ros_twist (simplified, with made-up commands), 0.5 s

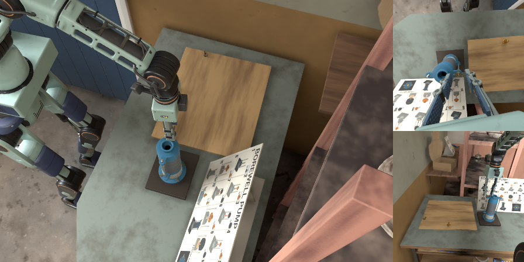R 582 -65 1054, 0 0 -100, -14 99 0, 40. Base. Camera 799 -537 2054, -13 43 -89, 97 25 -2

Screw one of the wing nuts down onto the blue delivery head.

twist: {linear: {x: 0.000, y: 0.000, z: 0.000}, angular: {x: 0.00, y: 0.00, z: 1.98}}
gripper: {position: 0.040}
cmd_vel: {linear: {x: 0.000, y: 0.000}, angular: {z: 0.000}}
